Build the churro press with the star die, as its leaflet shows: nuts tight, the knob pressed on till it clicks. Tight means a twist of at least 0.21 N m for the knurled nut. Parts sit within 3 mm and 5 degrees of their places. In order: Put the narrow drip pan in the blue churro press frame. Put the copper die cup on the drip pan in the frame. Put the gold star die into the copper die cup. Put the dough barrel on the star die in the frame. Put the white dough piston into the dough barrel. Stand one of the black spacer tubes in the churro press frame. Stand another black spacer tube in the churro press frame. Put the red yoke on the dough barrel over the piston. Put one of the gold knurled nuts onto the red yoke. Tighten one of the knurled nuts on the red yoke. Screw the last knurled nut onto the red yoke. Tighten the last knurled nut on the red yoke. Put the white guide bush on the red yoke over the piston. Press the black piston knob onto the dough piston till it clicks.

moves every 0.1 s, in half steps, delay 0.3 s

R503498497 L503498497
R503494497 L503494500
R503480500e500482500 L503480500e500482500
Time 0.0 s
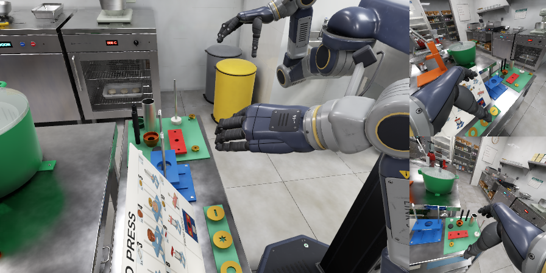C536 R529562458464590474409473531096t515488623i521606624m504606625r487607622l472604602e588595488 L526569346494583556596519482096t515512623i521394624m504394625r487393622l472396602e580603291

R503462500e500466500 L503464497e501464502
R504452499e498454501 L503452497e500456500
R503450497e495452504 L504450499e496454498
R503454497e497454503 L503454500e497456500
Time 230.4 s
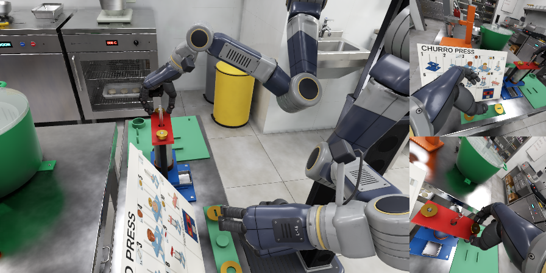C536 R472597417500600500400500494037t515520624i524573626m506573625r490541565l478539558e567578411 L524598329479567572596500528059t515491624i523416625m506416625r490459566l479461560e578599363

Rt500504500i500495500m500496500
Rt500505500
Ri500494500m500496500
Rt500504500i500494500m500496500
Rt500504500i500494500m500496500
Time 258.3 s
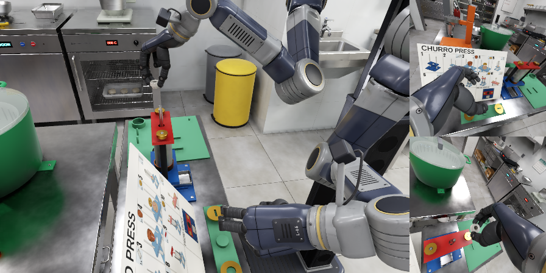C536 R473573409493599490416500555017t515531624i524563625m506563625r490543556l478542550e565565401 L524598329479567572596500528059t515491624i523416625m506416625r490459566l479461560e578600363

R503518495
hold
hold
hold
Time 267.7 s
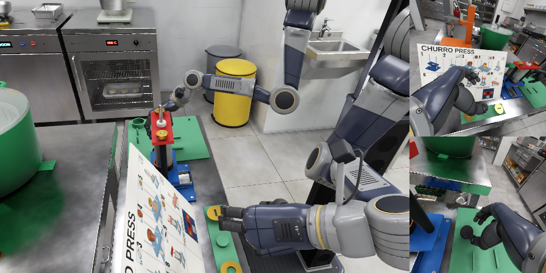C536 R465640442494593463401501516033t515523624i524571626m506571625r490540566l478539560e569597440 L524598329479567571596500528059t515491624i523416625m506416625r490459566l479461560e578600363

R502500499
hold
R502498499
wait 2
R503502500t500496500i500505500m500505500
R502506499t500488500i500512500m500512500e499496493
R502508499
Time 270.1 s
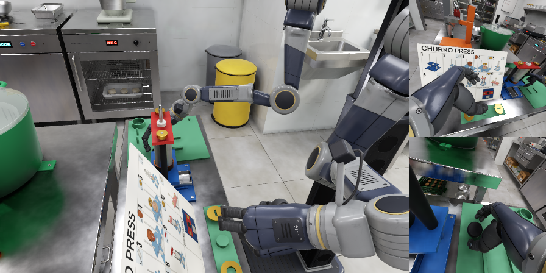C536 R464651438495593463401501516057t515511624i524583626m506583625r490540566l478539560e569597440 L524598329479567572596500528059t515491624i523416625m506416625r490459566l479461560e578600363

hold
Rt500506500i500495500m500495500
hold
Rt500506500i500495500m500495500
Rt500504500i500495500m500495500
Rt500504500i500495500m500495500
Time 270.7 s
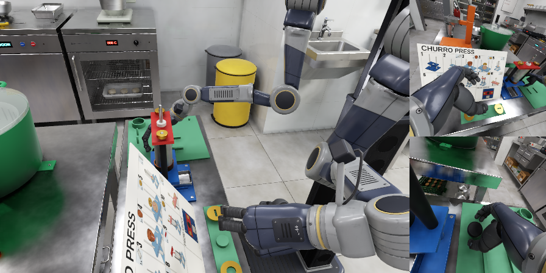C536 R464651438494593463401501516050t515514624i524579626m506579625r490540566l478539560e569597440 L524598329479567572596500528059t515491624i523416625m506416625r490459566l479461560e578600363

Ri500494500m500495500
Rt500503500i500494500m500495500
Rt500503500i500494500m500495500
Rt500504500i500494500m500495500
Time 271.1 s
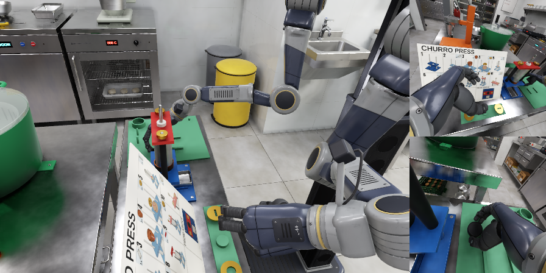C536 R464651438494593463401501516039t515519624i524573626m506573625r490540566l478539560e569597440 L524598329479567572596500528059t515491624i523416625m506416625r490459566l479461560e578600363

Rt499500500i499499500m500499500
Rt501513498i499494498m500495498r500500499l501500499
Rt502526493i498488496m500489495r500500497l501500497
Rt503535489i498484495m499484494
Ri498484495m499485494r500500497
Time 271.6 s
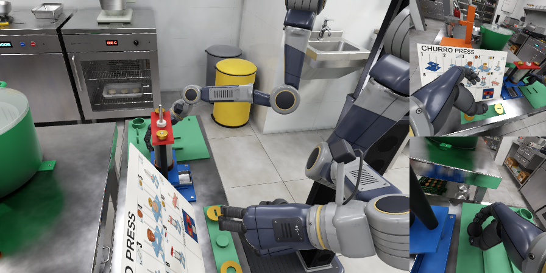C536 R464651438494593463401501516036t515519624i524569626m506570626r490540566l478539560e569597440 L524598329479567572596500528059t515491624i523416625m506416625r490459566l479461560e578600363

R501490502t503534489i498482495m499483494r500500497l501500497
R501474502
R500466500r500500497
R501466502m500484494r500501497l500500498
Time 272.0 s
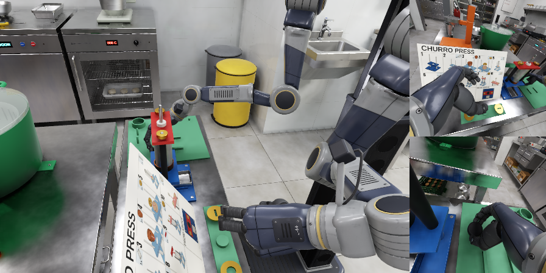C536 R464651438494593463401501516032t515522624i524568625m506569625r490540563l479539557e569597440 L524598329479567572596500528059t515491624i523416625m506416625r490459566l479461560e578600363

R503476500
R503488500
R501496502t504534488r500501498l500501498
hold
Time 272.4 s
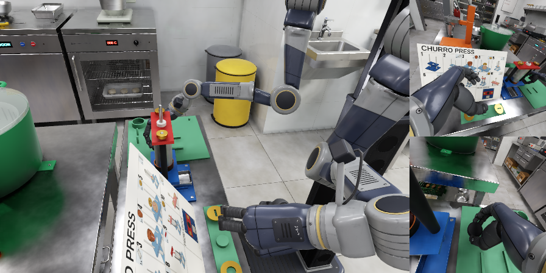C536 R464644438494593463401500516031t515521624i524567625m506569625r490540559l479539554e569597439 L524598329479567572596500528059t515491624i523416625m506416625r490459566l479461560e578600363

hold
R504478502r499501499l500501499e501496492
R505456503498502501500e502496487
R511434504500508500500e505496485
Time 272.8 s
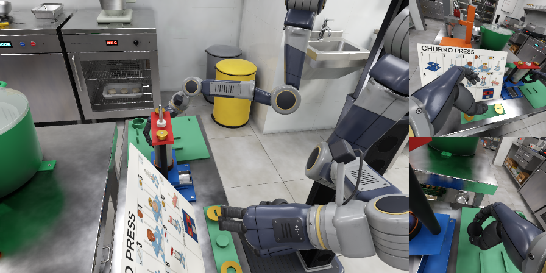C536 R464644438494593463401501516031t515521624i525567626m506569625r490541557l479540552e569597439 L524598329479567572596500528059t515491624i523416625m506416625r490459566l479461560e578600363

R517416501502514499500e507492478
R520404499502516499500e505486469
R521402497502516499500e500482463
R522402492500516500500e495478457
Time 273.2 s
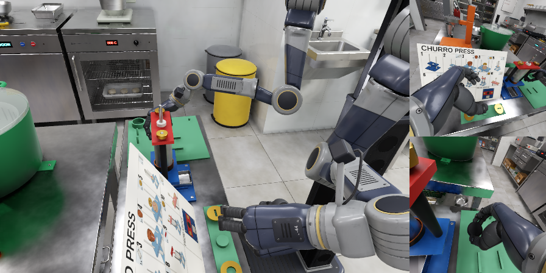C536 R465632438493593463402500520031t515522624i525567626m506569625r490542556l478541551e571596436 L524598329479567572596500528059t515491624i523416625m506416625r490459566l479461560e578600363

R522402486500516500500
R521404482500518497500
R520404475500518497500
R518406466502516499500
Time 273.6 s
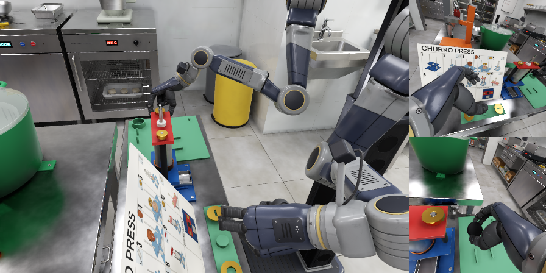C536 R469611437488593465405500533031t515522624i525567626m506569625r490542556l478541551e571591427 L524598329479567572596500528059t515491624i523416625m506416625r490459566l479461560e578600363

R517410459502516499500
R515414450502518499500
R513422441502518499500e500446448
R508434430502516499500e507448452
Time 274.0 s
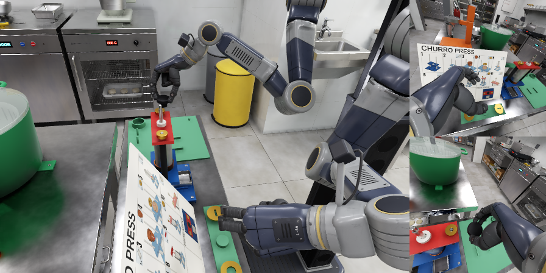C536 R473591430485593468411501545031t515522624i525567626m506569625r490542556l478541551e568583416 L524598329479567572596500528059t515491624i523416625m506416625r490459566l479461560e578600363

R506446421500516500500
R503470424500514500500
R498492433500512500500
R498510454500508500500
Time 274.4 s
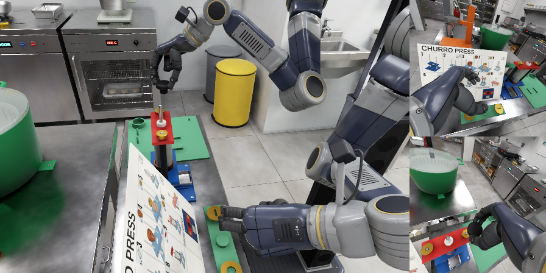C536 R475575416481594471417501556031t515522624i525567626m506569625r490542556l478541551e570572406 L524598329479567572596500528059t515491624i523416625m506416625r490459566l479461560e578599363

R499520477500504500500
R500514494500502500500
R501504502
hold
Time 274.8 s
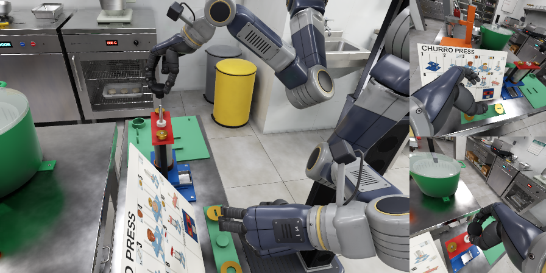C536 R475574403479594473422501563031t515522624i525567626m506569625r490542556l478541551e571571405 L524598329479567572596500528059t515491624i523416625m506416625r490459566l479461560e578599363

hold
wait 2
R502500506
hold
hold
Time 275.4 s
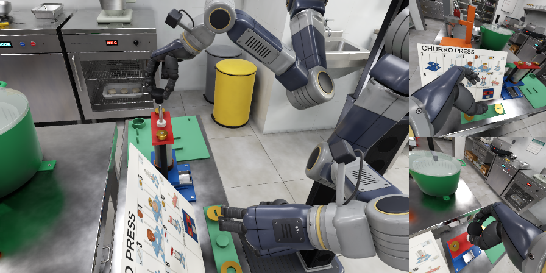C536 R475576402479594473423501564031t515522624i525567626m506569625r490542556l478541551e571571405 L524598329479567572596500528059t515491624i523416625m506416625r490459566l479461560e578599363

hold
R503500503497500500500
R504504505494500500500
R502506506493500498500
R502504506493500498500
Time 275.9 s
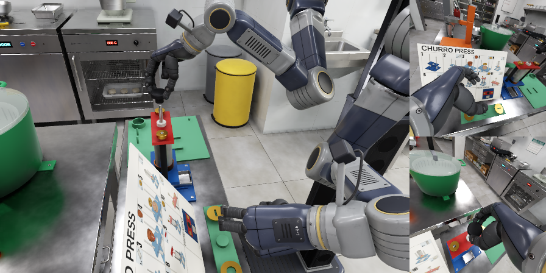C536 R475576402479594473423501564031t515522624i525567626m506569625r490542556l478541551e571572405 L524598329479567572596500528059t515491624i523416625m506416625r490459566l479461560e578599363

R501502504
Rt505534488r500501499l500501500
R501504502
R503508503
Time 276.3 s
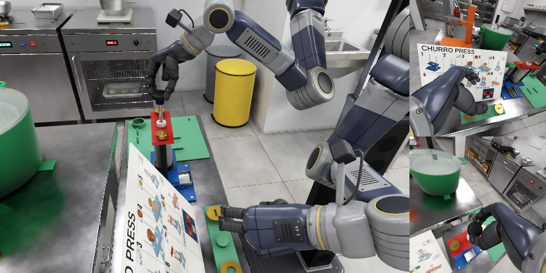C536 R475577403480593469423505563031t515522624i525567626m506569625r490542556l478541551e572572405 L524598329479567572596500528059t515491624i523416625m506416625r490459566l479461560e578599363

R503508503
R503508503
hold
hold
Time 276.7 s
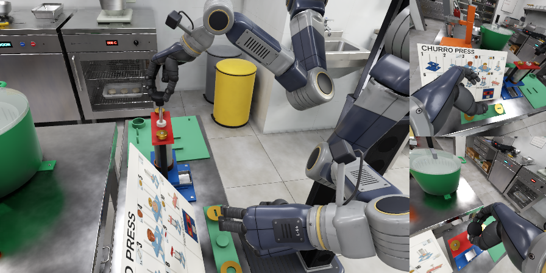C536 R475578403480593469423505563031t516522624i525568626m506569625r490543556l478542551e572573406 L524598329479567572596500528059t515491624i523416625m506416625r490459566l479461560e578599363

hold
R503504503
R503510503
R503512503
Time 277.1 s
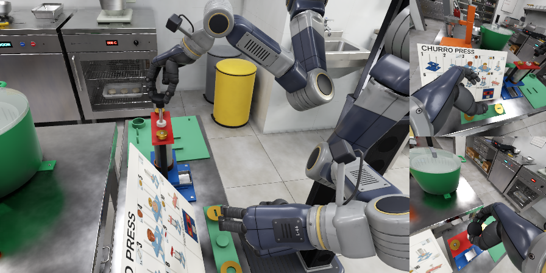C536 R475579403480593469423505563031t516522624i525568626m506569625r490543556l478542551e572573406 L524598329479567572596500528059t515491624i523416625m506416625r490459566l479461560e578599363

R501510502
R503514503
R503520503
R501522502
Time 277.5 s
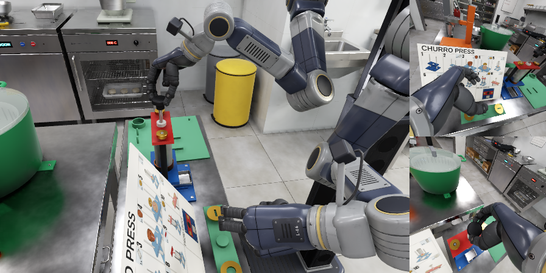C536 R475581403480593468423505563031t517521624i525567626m507569625r490543556l478542551e573574407 L524598329479567572596500528059t515491624i523416625m506416625r490459566l479461560e578599363

R501524502t501534488
Re506502500
hold
R501514502
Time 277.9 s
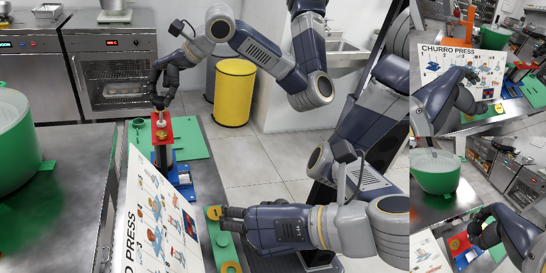C536 R475582403478592468423504563031t518521624i525568626m507568625r490543556l478542551e573575408 L524598329479567572596500528059t515491624i523416625m506416625r490459566l479461560e578599363

R501506502
R501498502
R503490503
R503486503
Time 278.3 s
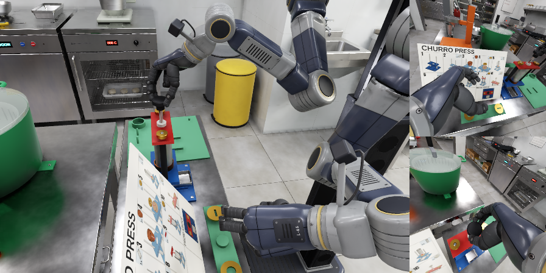C536 R475581403479593468423504563031t517521624i525567626m507568625r490543556l478542551e573574407 L524598329479567572596500528059t515491624i523416625m506416625r490459566l479461560e578600363

R504486502
R504490502
Rt505534488m499483493
hold
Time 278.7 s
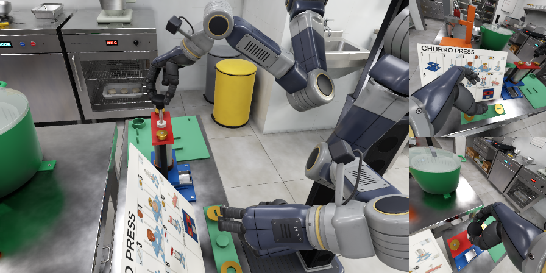C536 R475580403480593469423505563031t515521624i525567626m506569625r490543556l478542551e573573406 L524598329479567572596500528059t515491624i523416625m506416625r490459566l479461560e578600363

hold
R503502503
R503506503
R503508503
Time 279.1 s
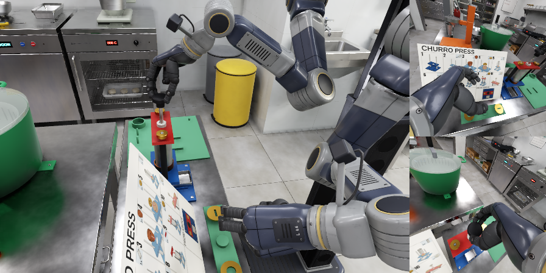C536 R475579403480593469423505563031t515521624i525567626m506569625r490543556l478542551e573573406 L524598329479567572596500528059t515491624i523416625m506416625r490459566l479461560e578600363

R501508502t506534488
hold
hold
hold
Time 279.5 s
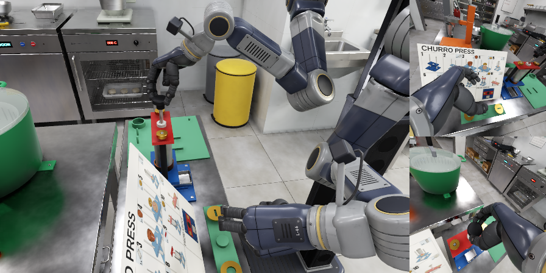C536 R475581403480593469423505564031t516521624i525567626m506569625r490543556l478542551e573574407 L524598329479567572596500528059t515491624i523416625m506416625r490459566l479461560e578599363

Rt502518496i498491498m500492497
Rt499500500i500499500m500499500
Rt500499500i500502500m500501500
R503500503t500498500i500503500m500503500
Rt500497500i500504500m500504500
Rt500494500i500509500m500508500r500499502l500499501
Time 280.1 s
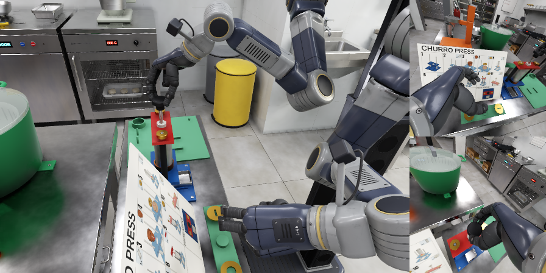C536 R475581403480593469423505563034t516519625i525568626m506569625r490543556l478542551e573574407 L524598329479567572596500528059t515491624i523416625m506416625r490459566l479461560e578599363

Rt499488499i500516499m500515500r500498506l501498505
Rt499482499i499522499m500521500r500499504l500499503
Rt499481500i499521500m500521500r500498504l501499506
Ri499514500r500499505l501499504
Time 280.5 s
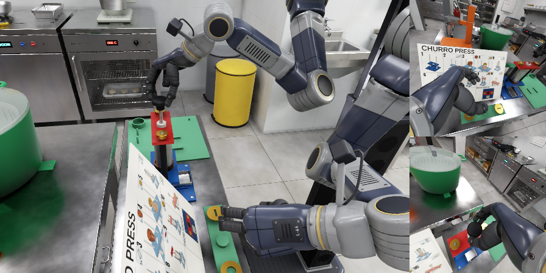C536 R475581403480593469423505563045t516515625i525575626m506575625r490542557l478541552e573574407 L524598329479567572596500528059t515491624i523416625m506416625r490459566l479461560e578599363

hold
Rr500501503
Rr500500502l500500501
Rr500500501
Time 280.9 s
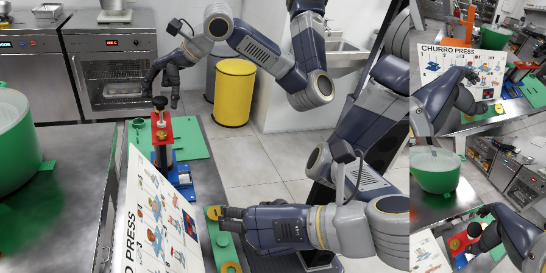C536 R475581403480593469423505563089t515494624i524599626m506598625r490540563l479539558e573574407 L524598329479567572596500528059t515491624i523416625m506416625r490459566l479461560e578599363

R503498503r500500501
hold
R502494511
R504484526
R508478546497498503500
R512476563495496507500
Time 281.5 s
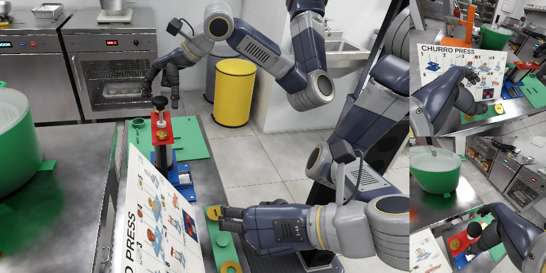C536 R475581403480593469423505563090t515494624i524599625m506599625r490540566l478539559e573574407 L524598329479567572596500528059t515491624i523416625m506416625r490459566l479461560e578599363

R514478580493494511500e498512510
R516482592492492512500
R515478595491492511500
R511472596492494509500
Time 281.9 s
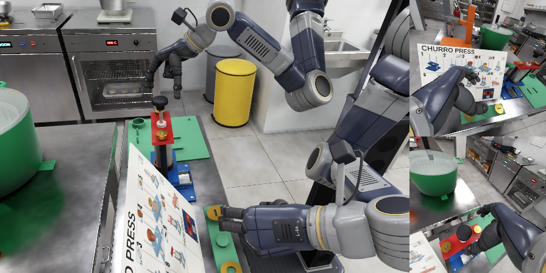C536 R477576414478591466421504562090t515494624i524599625m506599625r490540566l478539559e572576408 L524598329479567572596500528059t515491624i523416625m506416625r490459566l479461560e578600363

R507470589495496507500
R505470577498498504500
R504472563
R502478546
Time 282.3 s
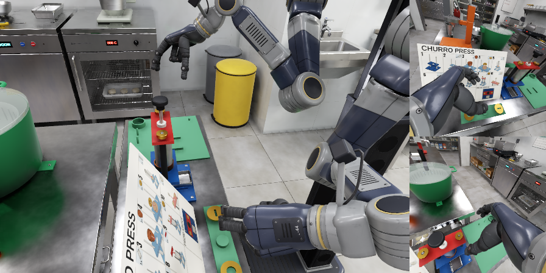C536 R479571434472587459418501557090t515494624i524599625m506599625r490540566l478539559e564576410 L524598329479567572596500528059t515491624i523416625m506416625r490459566l479461560e578600363

R502486527
R502492511
hold
hold
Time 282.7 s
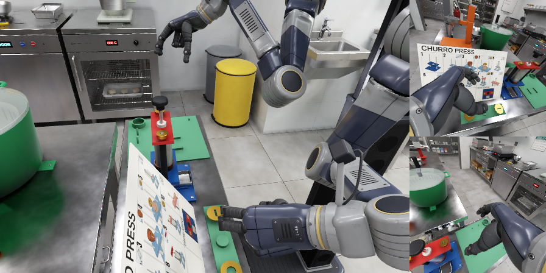C536 R479565446472586459418500557090t515494624i524599625m506599625r490540566l478539559e553572410 L524598329479567572596500528059t515491624i523416625m506416625r490459566l479461560e578600363

hold
hold
hold
hold
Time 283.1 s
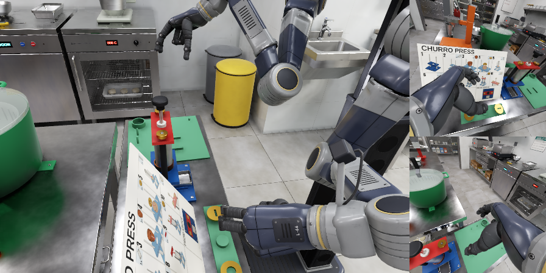C536 R479565447471587459418500557090t515494624i524599625m506599625r490540566l478539559e553572410 L524598329479567572596500528059t515491624i523416625m506416625r490459566l479461560e578600363

hold
hold
hold
hold
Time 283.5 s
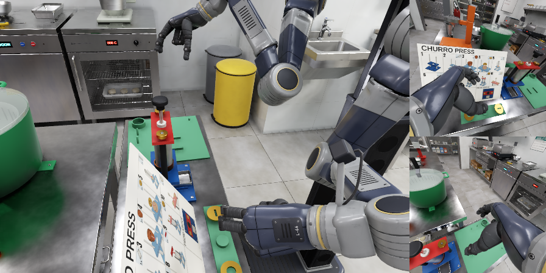C536 R479565447472587459418500557090t515494624i524599625m506599625r490540566l478539559e553572410 L524598329479567572596500528059t515491624i523416625m506416625r490459566l479461560e578600363

hold
